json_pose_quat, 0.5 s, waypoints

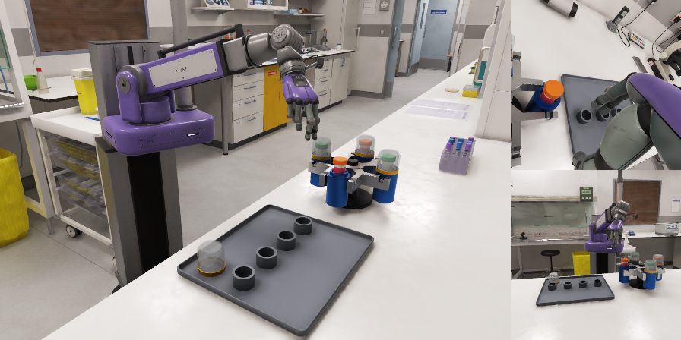R 614 209 206, 0 0 -100, 95 -31 0, 61, tips 15 9 122, 24 85 123, 6 86 123, -8 31 76, -18 32 67. Base. Camera 1284 -375 454, -78 51 -37, 55 84 0
{"arm": {"position": [0.614, 0.209, 0.206], "rotation": [0.003, -0.810, -0.586, 0.000], "gripper": 0.061, "thumb": [0.015, 0.009, 0.122], "index": [0.024, 0.085, 0.123], "middle": [0.006, 0.086, 0.123], "ring": [-0.008, 0.031, 0.076], "little": [-0.018, 0.032, 0.067]}, "base": [0.000, 0.000, 0.000]}

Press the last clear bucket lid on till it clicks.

{"arm": {"position": [0.677, 0.036, 0.153], "rotation": [0.000, -0.811, -0.585, 0.000], "thumb": [0.015, 0.010, 0.122], "middle": [0.007, 0.086, 0.123], "ring": [-0.009, 0.032, 0.078], "little": [-0.018, 0.032, 0.071]}}
